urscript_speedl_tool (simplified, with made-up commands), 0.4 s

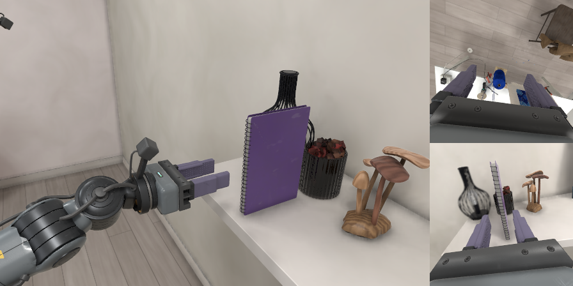R 7 304 528, 87 1 50, 50 0 -87, 45. L -602 217 847, 2 100 0, 59 -2 -80, 94. Base. Camera 1561, 1 42 91, 100 -2 0

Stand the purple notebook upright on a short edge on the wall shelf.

right: speedl(in_tool([0.013, 0.002, -0.089, -0.01, -0.01, 0.00]), a=5)
right: rq_move(0)
left: speedl(in_tool([0.000, 0.000, 0.000, 0.00, 0.00, 0.00]), a=5)
left: rq_move(0)
set_base([0.000, 0.000, 0.000])
